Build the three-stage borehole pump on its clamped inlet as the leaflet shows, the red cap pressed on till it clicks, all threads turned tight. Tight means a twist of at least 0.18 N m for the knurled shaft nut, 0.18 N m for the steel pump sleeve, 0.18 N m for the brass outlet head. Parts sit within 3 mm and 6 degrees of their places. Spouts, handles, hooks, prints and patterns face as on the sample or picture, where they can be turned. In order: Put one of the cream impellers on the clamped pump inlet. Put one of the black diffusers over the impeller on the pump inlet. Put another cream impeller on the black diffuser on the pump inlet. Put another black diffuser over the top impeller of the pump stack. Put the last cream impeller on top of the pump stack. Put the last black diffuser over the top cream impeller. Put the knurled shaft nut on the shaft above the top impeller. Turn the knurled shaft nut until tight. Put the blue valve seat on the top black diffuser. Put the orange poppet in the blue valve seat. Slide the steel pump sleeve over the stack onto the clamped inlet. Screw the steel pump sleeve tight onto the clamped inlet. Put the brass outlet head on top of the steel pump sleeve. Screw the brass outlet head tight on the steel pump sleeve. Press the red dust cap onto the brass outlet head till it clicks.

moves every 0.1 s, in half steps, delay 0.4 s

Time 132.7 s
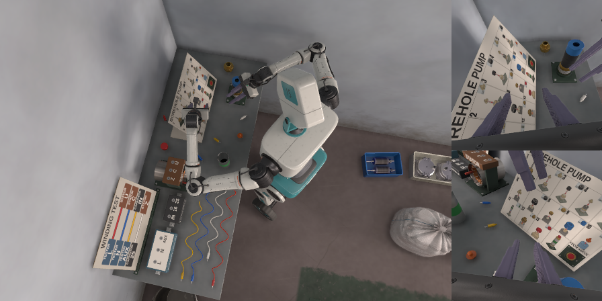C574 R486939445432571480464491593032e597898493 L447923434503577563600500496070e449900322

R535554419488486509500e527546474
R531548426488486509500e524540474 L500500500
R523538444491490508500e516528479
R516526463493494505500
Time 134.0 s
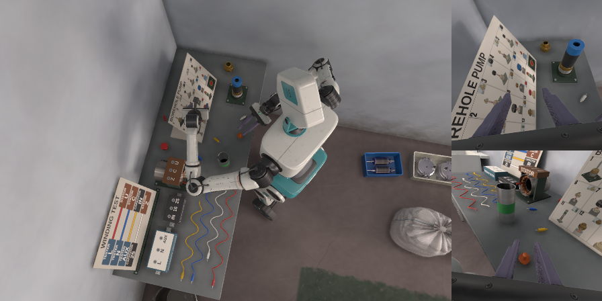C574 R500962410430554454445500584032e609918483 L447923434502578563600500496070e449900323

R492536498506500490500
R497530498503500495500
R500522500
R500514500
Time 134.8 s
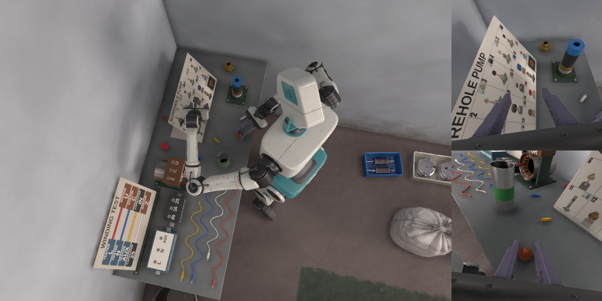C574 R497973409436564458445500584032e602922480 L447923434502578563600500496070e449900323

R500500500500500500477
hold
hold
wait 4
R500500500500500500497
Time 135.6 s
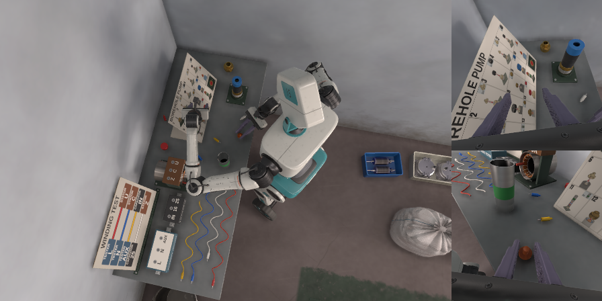C574 R497973409436564458445500584026e602922480 L447923434502578563600500496070e449900323

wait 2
R500492500
R499478502
R497460512500506500500e497484512
R497444526500512500500
R497434545500518500500
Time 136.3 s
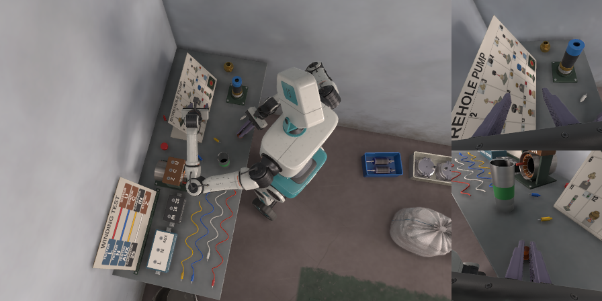C574 R497973408436564458445500584012e602922480 L447923434502578563600500496070e449900323

R496428563500524500500
R494424575500530500500
R494424579500534500500
R493424581500534500500
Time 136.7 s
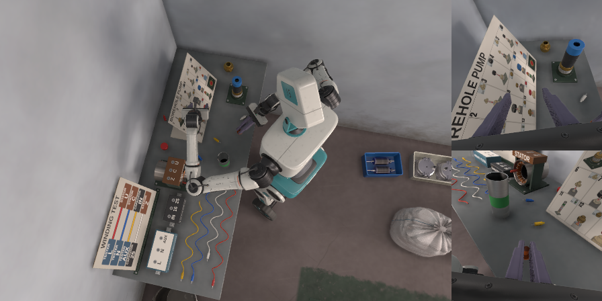C574 R497963413433564462451500587012e602920482 L447923434502578563600500496070e449900323

R494424582500534500500e501464519
R494424582500534500500
R494424582500534500500
R495430580500532500500
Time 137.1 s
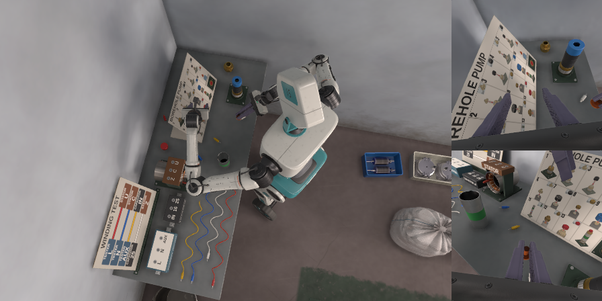C574 R496946429426564479472500596012e606914486 L447923434502578563600500496070e449900323

R497442581503532499500
R497464581503534499500
R497484581500534500500
R497500577500532500500
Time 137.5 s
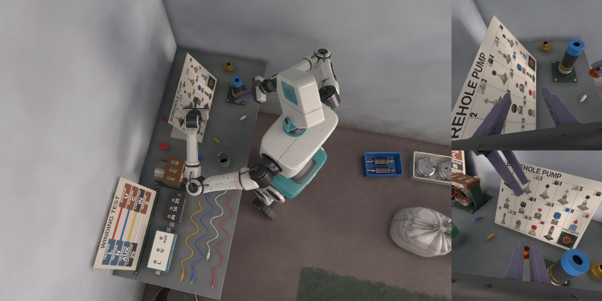C574 R494929447423564498498500600012e606907490 L447923434502578563600500496070e449900323

R499508571502530501500
R499510550502522501500
R500508532500514500500e497496501
R500504516500508500500
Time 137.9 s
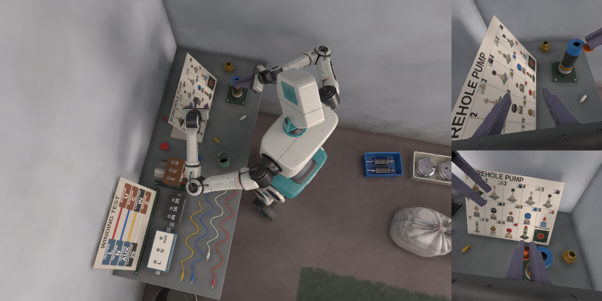C574 R494922465426565517523500597012e604903491 L447923434502578563600500496070e449900323

hold
hold
hold
R500502500
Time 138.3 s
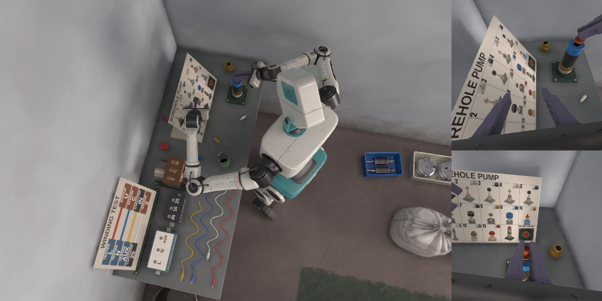C574 R494924475429565528537500593012e604903491 L447923434502578563600500496070e449900323

R500506500
R500510500
R500514500
R500516500
R500516500
R500512500
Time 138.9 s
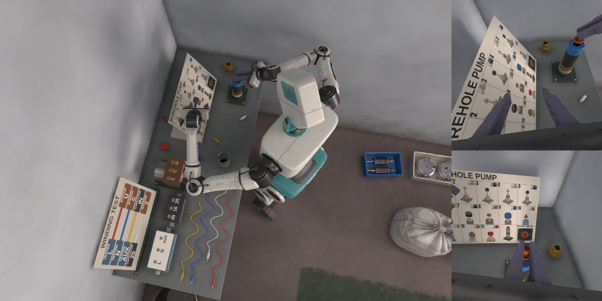C574 R494924476429564529537500593012e604903491 L447923434502578563600500496070e449900323

R500508500
hold
hold
R500500500500500500521
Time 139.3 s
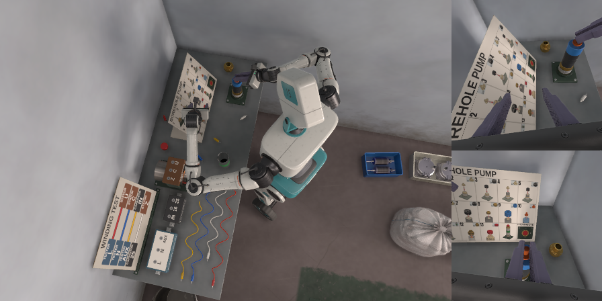C574 R494928476429564529537500593012e605905491 L447923434502578563600500496070e449900323

hold
hold
hold
hold
hold
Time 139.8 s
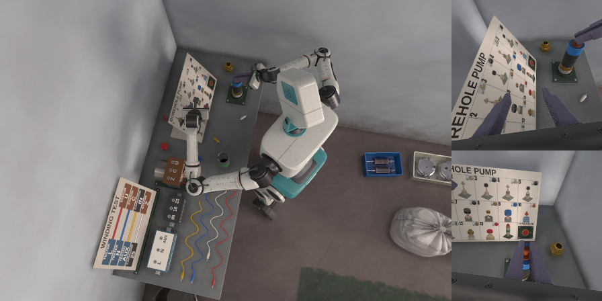C574 R494929476429564529537500593012e605905490 L447923434502578563600500496070e449900323

R504488498
R507478492500498500500
R507472476500494500500
R503474455500488500500
R491486428500480500500
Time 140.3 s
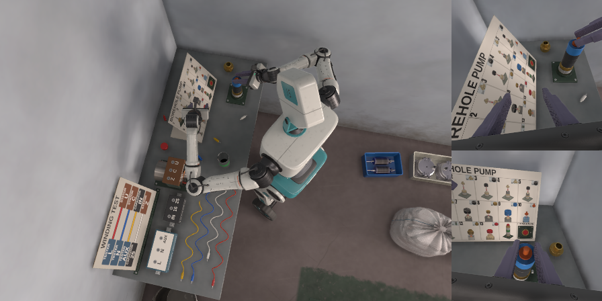C574 R494929476429564529537500593033e605905490 L447923434502578563600500496070e449900323

R480502403500474500540
R475512391499470502540
R472516387499468502540e448520486
R473516386500468500540e442518485
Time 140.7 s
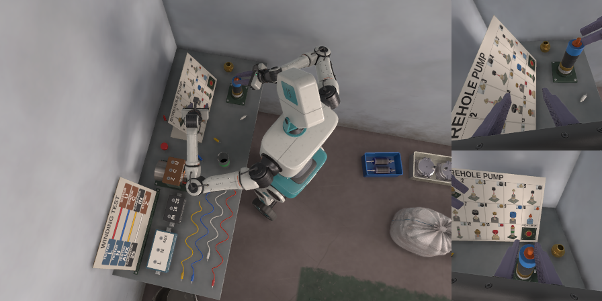C574 R495923470428564526533500594033e604904491 L447923434502578563600500496070e449900323

R475516387500468500537
R475516387499468502500
R475516387499468502500
R477516388500468500500
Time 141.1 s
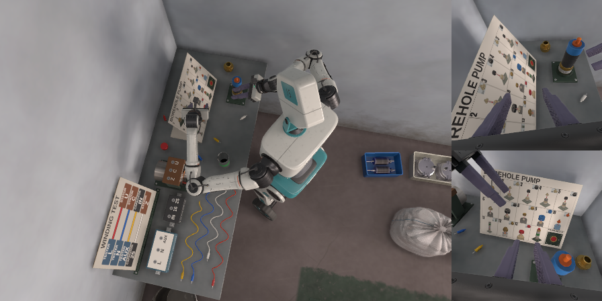C574 R490925447424564509512500599041e593908489 L447923434502578563600500496070e449900323

R477516388500468500500e439510470
R477516388497468501500
R477516388497468501500
R478516386500468500500
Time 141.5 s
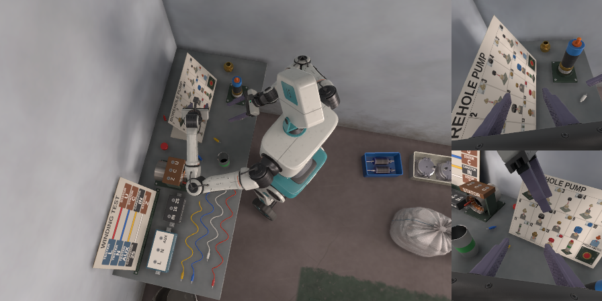C574 R484929422423563491488500599078e580913483 L447923434502578563600500496070e449900323

R479514389500468500500
R481514392499470502500
R482514402499472502500
R487510426498478499500e462492469
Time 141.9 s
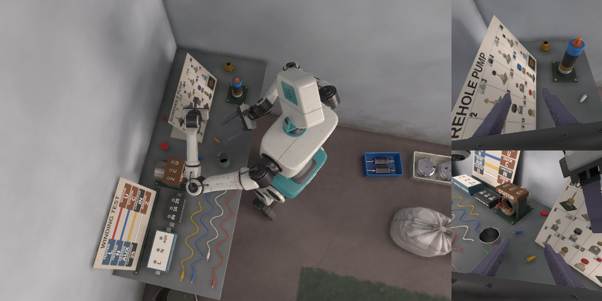C574 R479932397428563472464500593078e566916475 L447923434502578563600500496070e449900323

R490506453498486499500
R496502479
R500500496499498502500
hold
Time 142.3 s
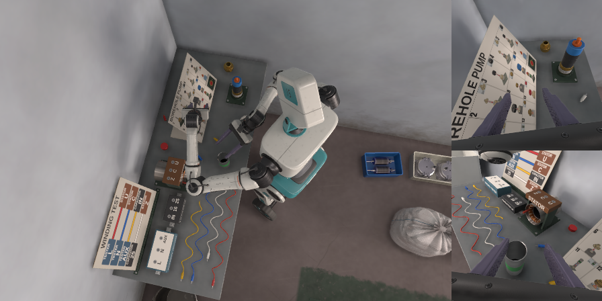C574 R475936373436563456444499583078e554917464 L447923434502578563600500496070e449900323

R499500502500500500500
hold
R497508498
R495516497
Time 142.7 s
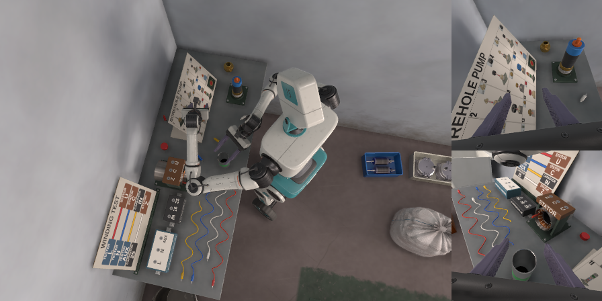C574 R474936366439563452438500579078e551916461 L447923434502578563600500496070e449900323

R491528495
R490538494
R494542494
R498542496
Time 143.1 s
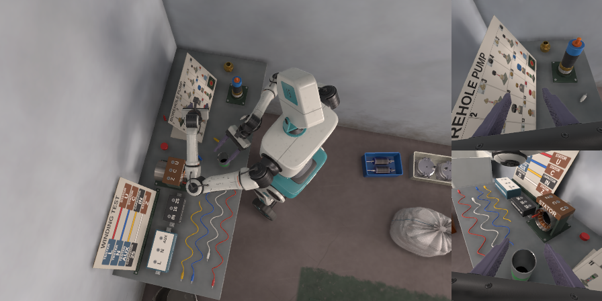C574 R473937366439563452438500579078e551916461 L447923434502578563600500496070e449900323

R498544499
R500544500
R499542502
R500538500
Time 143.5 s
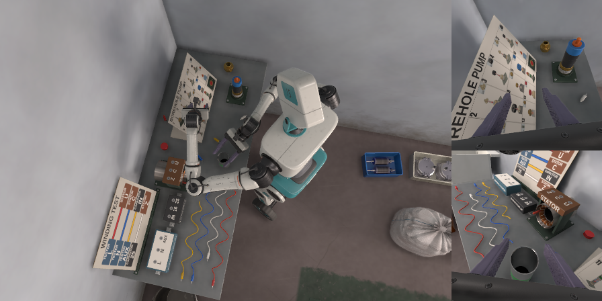C574 R472945365439563452438500579078e552919459 L447923434502578563600500496070e449900323

R502530501
R500518500
R499508502
R500502500
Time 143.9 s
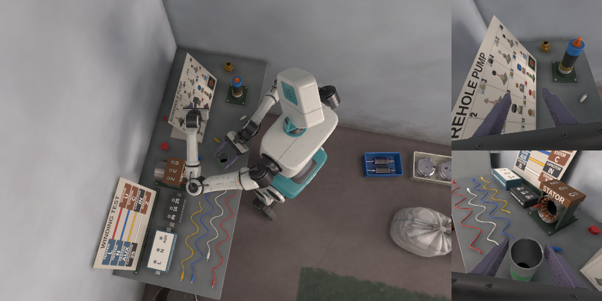C574 R471954365439563452438500579078e555923458 L447923434502578563600500496070e449900323

hold
hold
R500500500500500500479
hold
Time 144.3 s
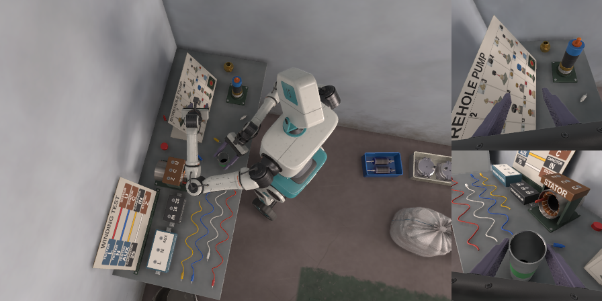C574 R471959365439563452438500579078e557925458 L447923434502578563600500496070e449900323

hold
hold
R500500500500500500495
hold
hold
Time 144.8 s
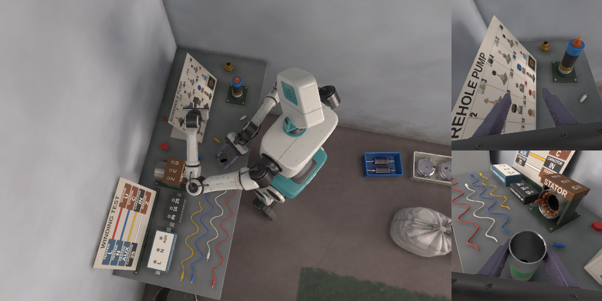C574 R471959365439563452438500579060e557925458 L447923434502578563600500496070e449900323

hold
R500492500e494490503
R500480500
R503454502500502500500
R509432508500506500500
R518420522499512502500
R523418541499516502500
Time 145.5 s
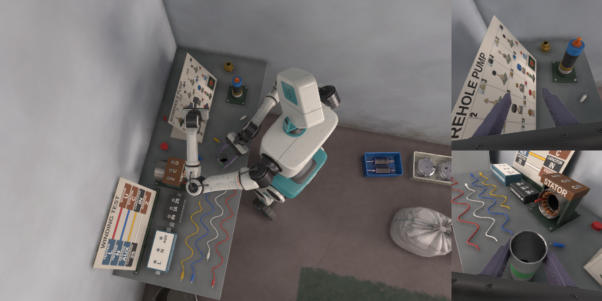C574 R471959365439563452438500579060e557925458 L447923434502578563600500496070e449900323

R521426560500518500500
R515438578500518500500
R513446590499520502500e528474551
R512452599499520502500
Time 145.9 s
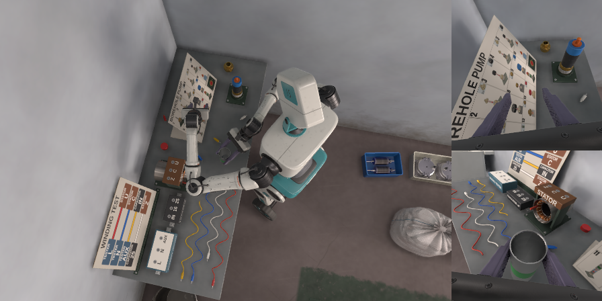C574 R474944369436563456444500583060e555922460 L446923434502578563600500496070e449900323

R511454601500520500500
R510454603502522501500
R510452603502522501500
R510454603500520500500
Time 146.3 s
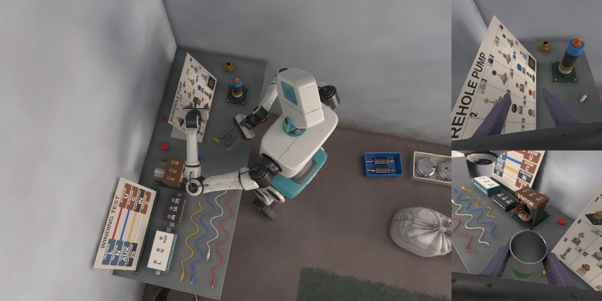C574 R478932386430563466456500590060e559917469 L447924434502578563600500496070e449900323

R510454603500520500500
R510454603502522501500
R511452601502522501500
R513452602500520500500e550462533
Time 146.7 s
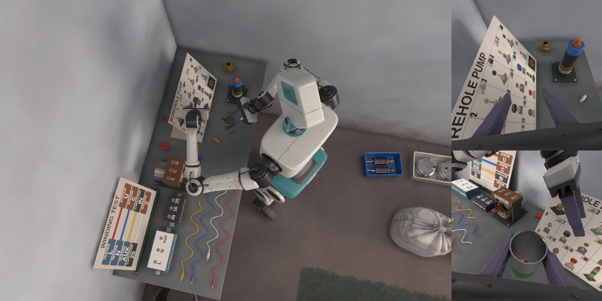C574 R480922408426563477470500595060e568911479 L447923434502578563600500496070e449900323

R513454602500520500500e552464530
R511454601501520503500e547468522
R513460598502520501500e545472519
R514466596500522500500e540476514
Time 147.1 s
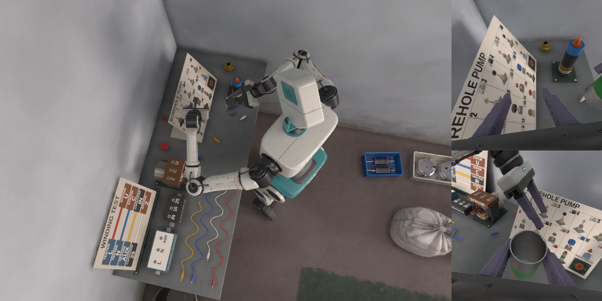C574 R483912431424563489485500599060e578905487 L446923434502578563600500496070e449900323

R514480589500522500500e538482510
R513494581502520501500
R513502574502518501500
R513508565500518500500
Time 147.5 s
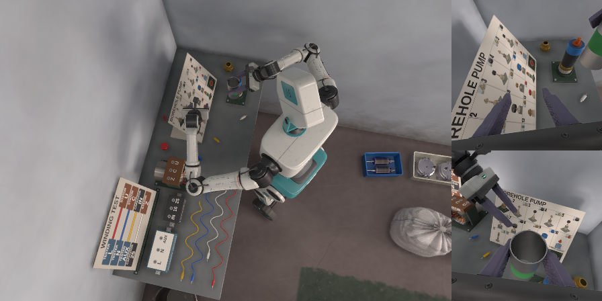C574 R486903453423563500500500600060e589897492 L447923434502578563600500496070e449901323

R510508547500514500500
R506502529500508500500
R504498514500504500500
hold
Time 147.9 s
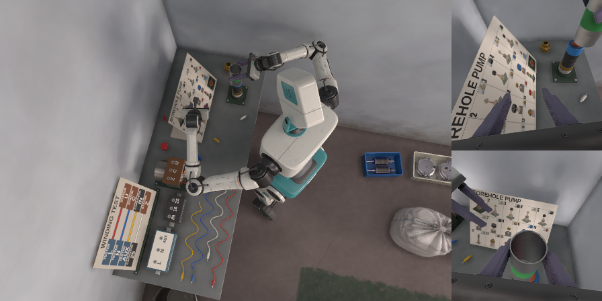C574 R488903471423563512515500599060e598895494 L447923434502578563600500496070e449901323

hold
hold
hold
R501500498
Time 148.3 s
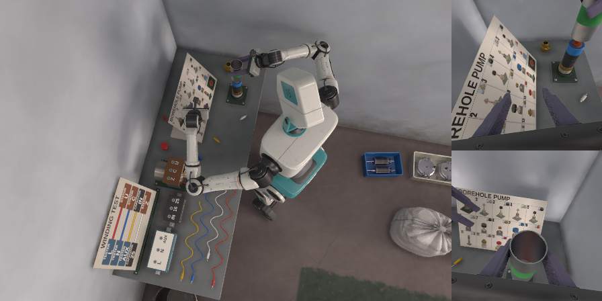C574 R489904476424563516521500598060e601896494 L447923434502578563600500496070e449901323

R503506499
R502514501
R500520500
R500526500
R503528499
R503528499
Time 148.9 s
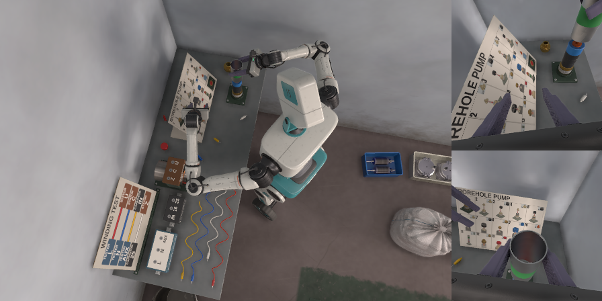C574 R489905476424563516521500598060e602896494 L447923434502578563600500496070e449901323

R503530499
R501532498
R501536498
R501536498
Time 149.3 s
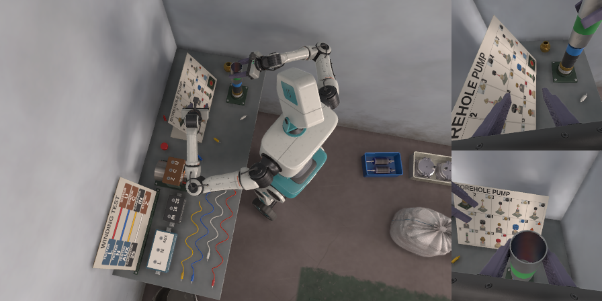C574 R489911476424563516521500598060e604899493 L447923434502578563600500496070e449901323

R503538499
R503538499
R501540498
R500540500
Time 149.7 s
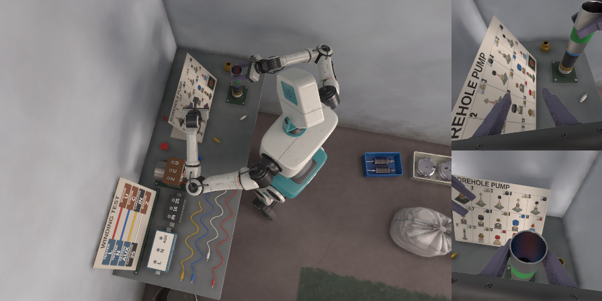C574 R489919476424563516521500598060e606902492 L447923434502578563600500496070e449901323

R501538498
R503536499
R503534499
R501528498e506504497
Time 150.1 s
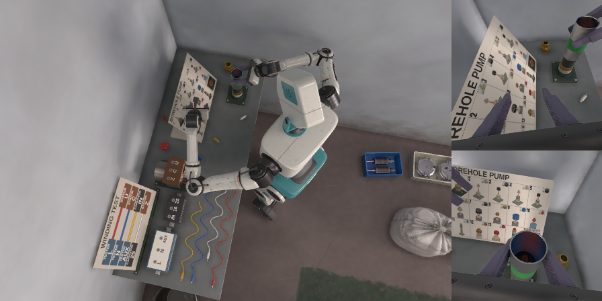C574 R489928476424563516521500598060e609906490 L447923434502578563600500496070e449901323

R501522498
R502514501
R503512499
R501508498
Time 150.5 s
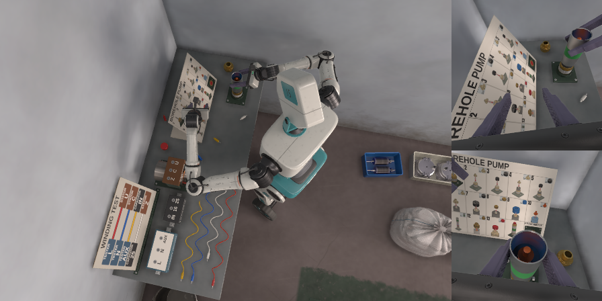C574 R489937476424563516521500598060e611909488 L447923434502578563600500496070e449901323

R503506499
hold
hold
R500504500500500500518
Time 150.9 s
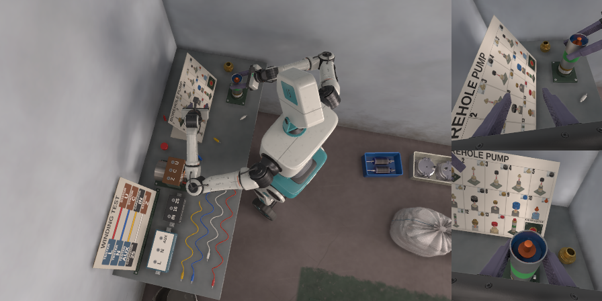C574 R489942476424563516521500598060e612910487 L447923434502578563600500496070e449900323

R500502500
hold
hold
hold
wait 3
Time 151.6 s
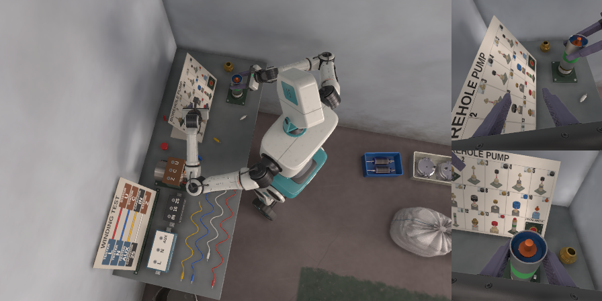C574 R489942476424563516521500598062e612911487 L447923434502578563600500496070e449900323

R502498501499502495500
R504496500495504488500
R503494499491508479500
R504494500488512472500
R507492500487512470500
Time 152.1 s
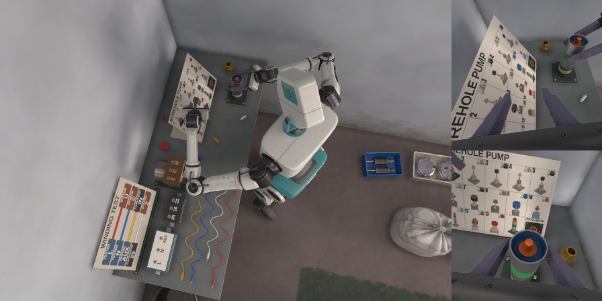C574 R489942476424563516521500598078e612911487 L447923434502578563600500496070e449900323

R510492499487512467500
R508492498487512467500
R508490498488512468500
R511490497488512468500
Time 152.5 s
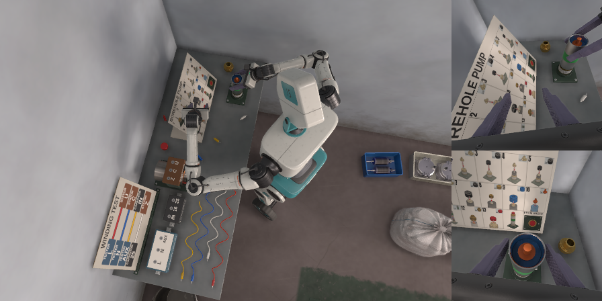C574 R490941476437576516528503596078e603909489 L447923434502578563600500496070e449900323

R511490497487514467500
R508488498487514467500
R508488498487512467500e443460495
R509488496487512470500e451450497
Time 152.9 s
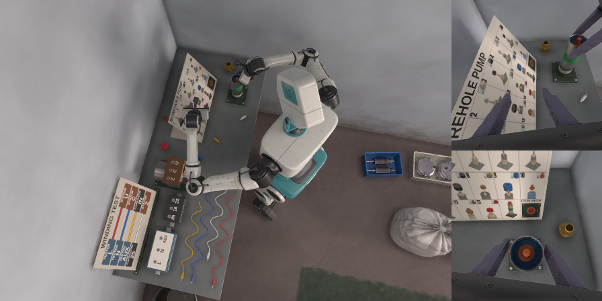C574 R492939476459590513537504593078e589904490 L447923434502578563600500496070e449900323

R509488496489512471500e456452496
R506494497491508476500e466464494
R503498499495506485500
R502502501497504494500e491484499
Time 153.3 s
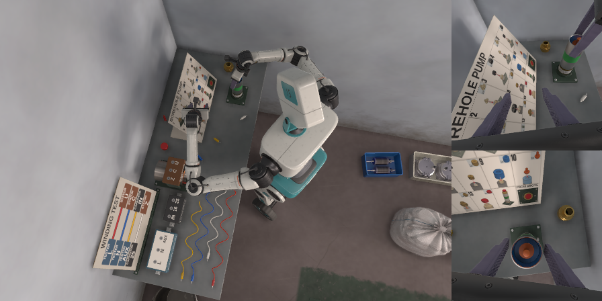C574 R495936475485599506547502588078e575897489 L447923434502578563600500496070e449900323

R502506501
hold
hold
hold
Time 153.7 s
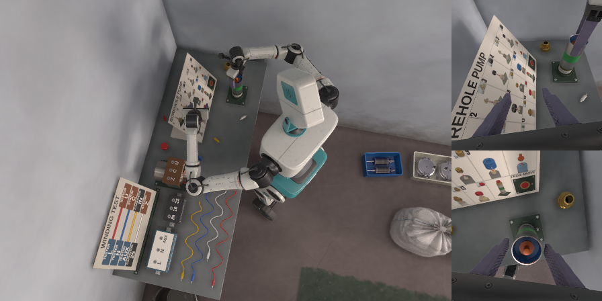C574 R496935475500600500553500585078e567889487 L447923434502578563600500496070e449900323

R498500499500500500479e501488503
Re502486504
hold
hold
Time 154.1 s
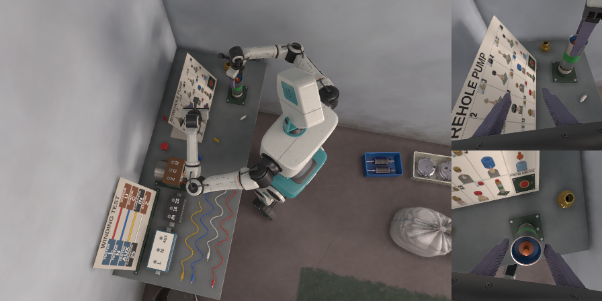C574 R496936475500600500553500585078e567888488 L447923434502578563600500496070e449900323

hold
R500500500502500501495
hold
hold
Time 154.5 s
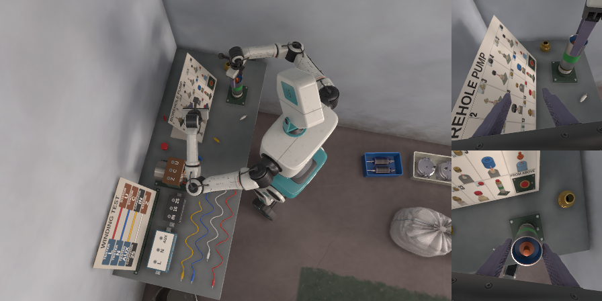C574 R496936475500600500553500585060e567887488 L447923434502578563600500496070e449901323

R500500500500542500500e502484504
R500500500500586500500e503468506
R500500500500602500500
R500500500500604500500e503494502
R500500500500604500500
R500500500500602500500
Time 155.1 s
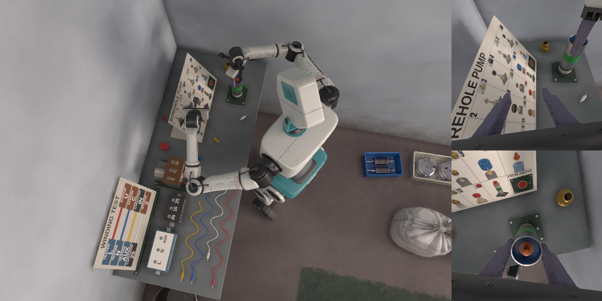C574 R496936475500600500563500577060e568885489 L447923434502578563600500496070e449900323

R500500500500602500500
R500500500500602500500
R500500500500604500500
R500500500500598500512
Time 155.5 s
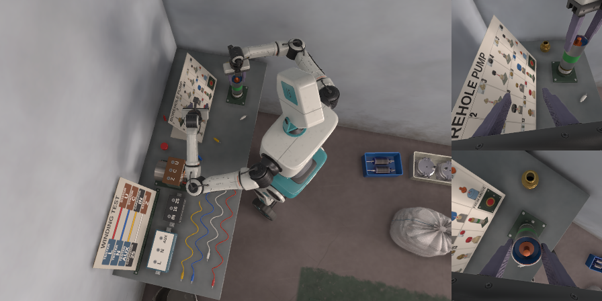C574 R496936475500600500600500510060e568883489 L447923434502578563600500496070e449900323

R500500500500572500500
R500500500500544500500
R500500500500520500500
hold
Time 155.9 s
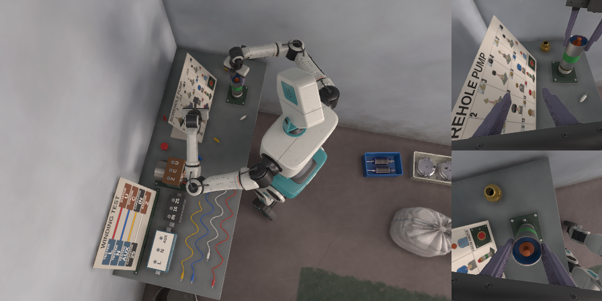C574 R496936475500600500577500436060e568884489 L447923434502578563600500496070e449900323

hold
hold
hold
R500500500500456500500
